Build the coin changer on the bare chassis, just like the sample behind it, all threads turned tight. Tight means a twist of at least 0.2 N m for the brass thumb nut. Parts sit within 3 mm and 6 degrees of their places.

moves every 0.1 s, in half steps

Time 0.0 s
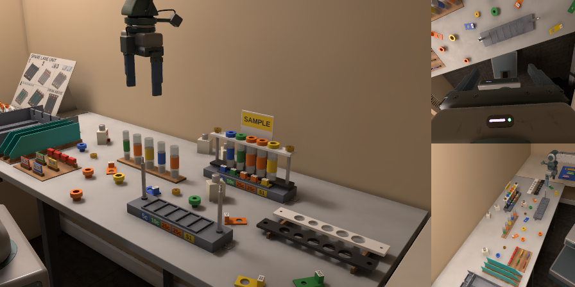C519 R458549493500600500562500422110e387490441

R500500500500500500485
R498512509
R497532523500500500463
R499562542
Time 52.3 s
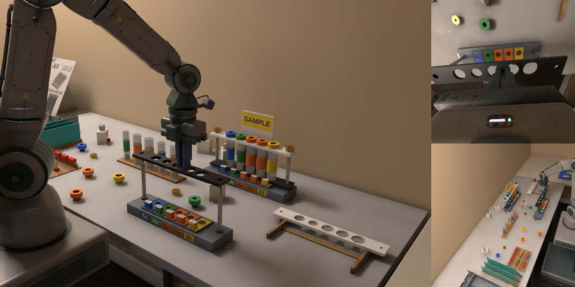C519 R481601497501600500578500438008e416491466

hold
R502502499
R500506500
R500512500501502502500
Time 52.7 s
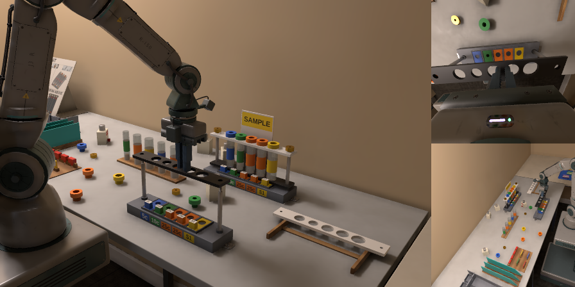C519 R481602497501600500578500437008e417491466

R500518500
R500520500500500500500
R500518500
R500514500
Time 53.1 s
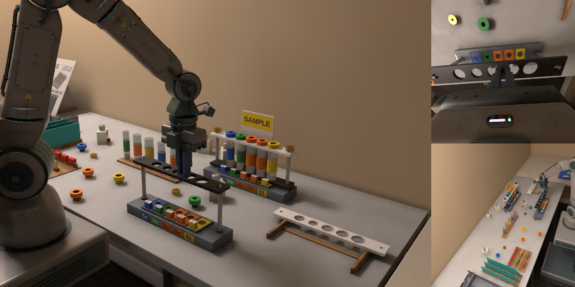C519 R481606497500600501578500437008e419492466

R500510500
R500506500
R500504500
R500504500
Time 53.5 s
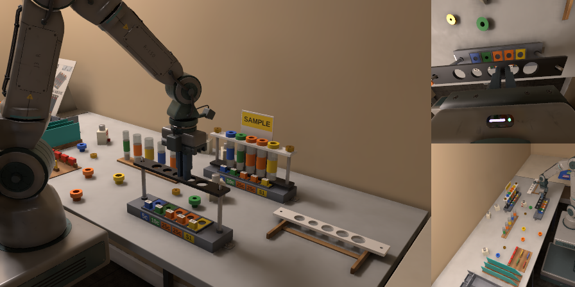C519 R481607497500600501578500437008e421492467

hold
hold
hold
R500510500
R500524500
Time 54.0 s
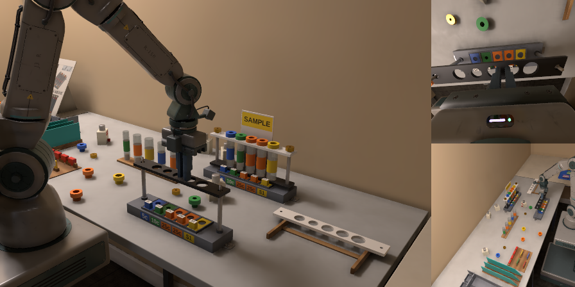C519 R481608497501600501578500437008e421492467

R500540500
R500548500
R500552500
R500552500
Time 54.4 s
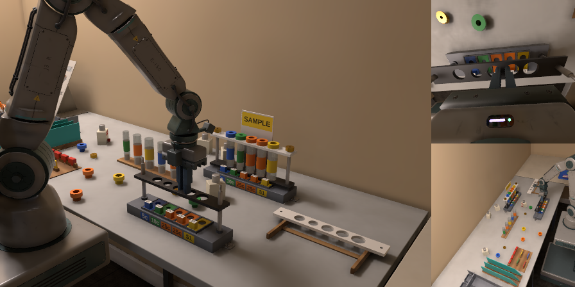C519 R481618497500600500578500437008e429495469

R500552500
R500550500
R500540500
R500530500
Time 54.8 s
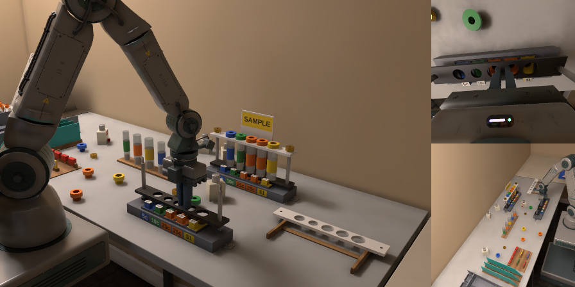C519 R481629497500600500578500437008e437498471

R499516498
hold
hold
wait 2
R500500500
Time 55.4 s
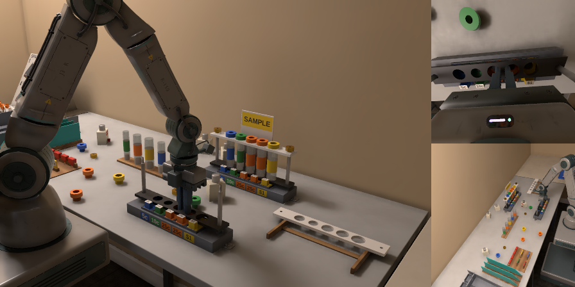C519 R481631497501600500578500437008e439499472

R500504500
R500506500
R500506500
R500504500
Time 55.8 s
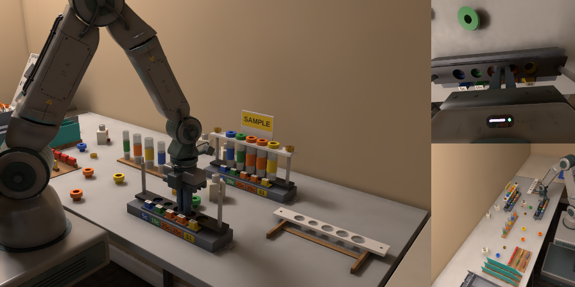C519 R481632497500600500578500437008e440500472

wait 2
R500500500
hold
R500500500500500500513
hold
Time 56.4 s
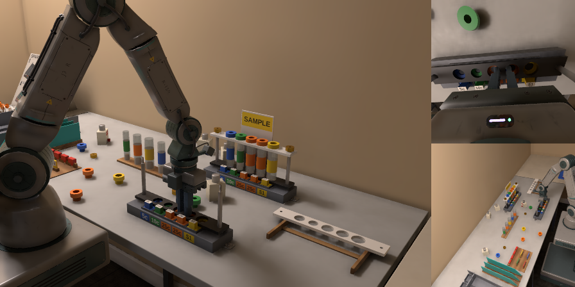C519 R481632497500600500578500437021e440500473

hold
hold
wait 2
R497476512500496500500
R491452530500490500509
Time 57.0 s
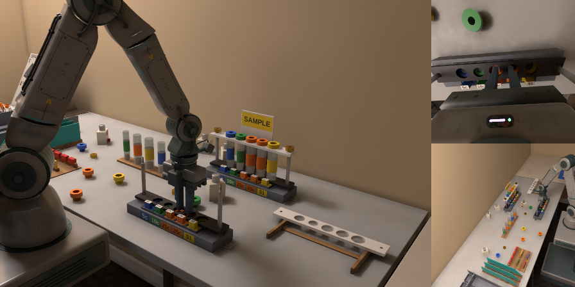C519 R481629499501600500579500439021e439499472

R480438562500480500500
R473436589500472500511e462484507
R471436606500468500500
R468438609500466500505
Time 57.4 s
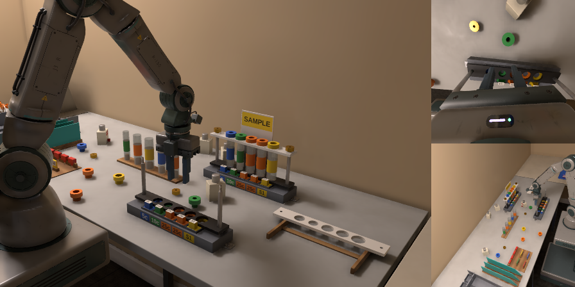C519 R475615518501600500590500457042e430495474

R466446613501466502500
R466456616501464502500
R467474617500462500500
R465488621500462500500
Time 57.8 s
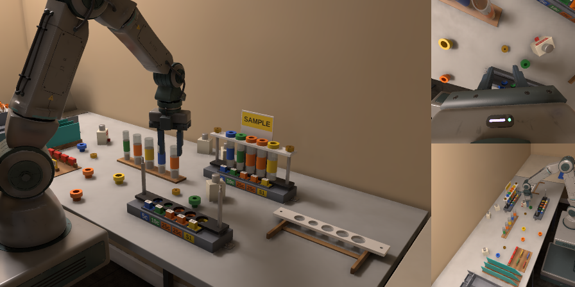C519 R467607543500600500599500483042e429497481

R464494622500462500500
R464496622501462502500
R464494622501462502500
R466496618500464500500
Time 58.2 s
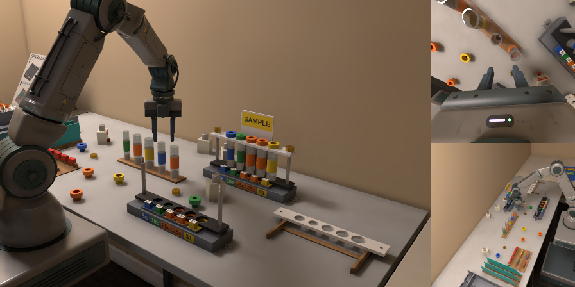C519 R459606570500600500599500512042e436504494

R471504593500472500500
R481512563502480499500
R492510529502490499500
hold
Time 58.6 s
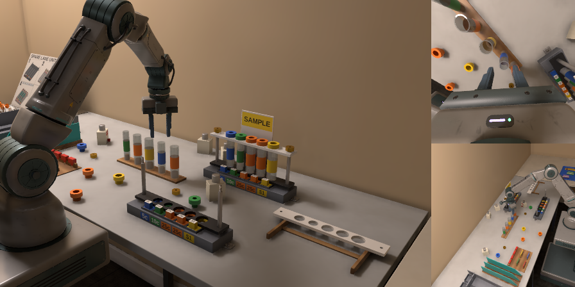C519 R456607581500600499597500524042e438510504

hold
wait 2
R500500500
R503508500
R503526500
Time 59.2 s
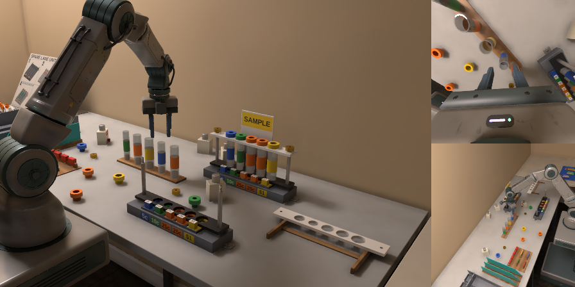C519 R456608581500600500597500524042e438510505

R503540500
R503544500
R502538499
R500524500
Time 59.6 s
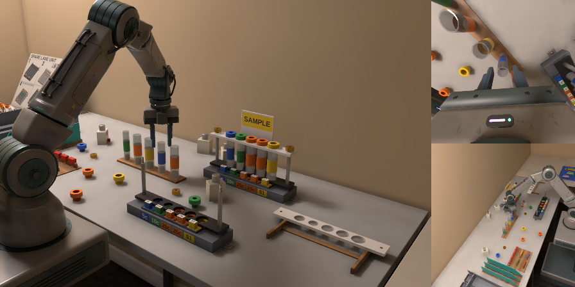C519 R457617581500600500597500524042e441513507

R500510500
R500504500
hold
R500500500501500502480
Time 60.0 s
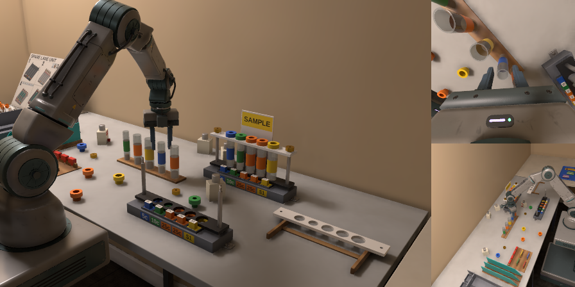C519 R457618582500600500597500524042e441514508

Re508502494
R502500499500500500500
hold
hold
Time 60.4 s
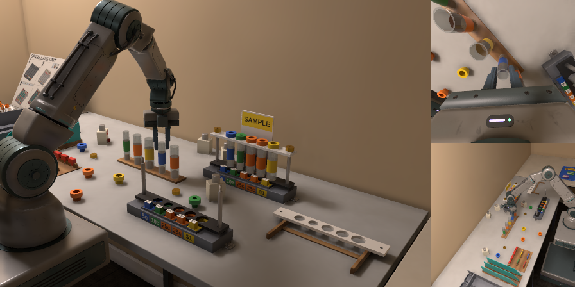C519 R457618581500600500597500524025e442514507

R498500501500500500495
hold
hold
hold
R500480500
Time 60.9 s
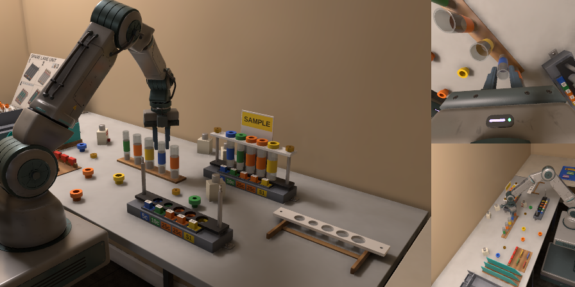C519 R457618582500600500597500524025e442514508

R500454500
R500420497
R502394496500498500500
R503382488500496500500
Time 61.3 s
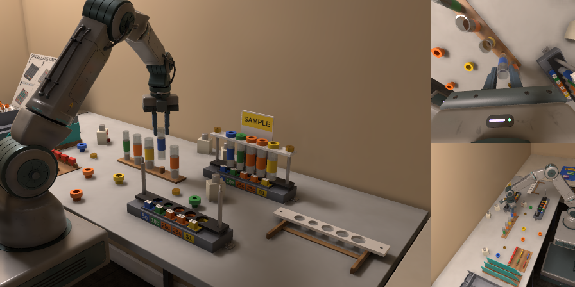C519 R457602581500600500597500524025e438509502

R502384476500494500500
R504396454500488500500
R506414429498480501500
R507448405498474501500
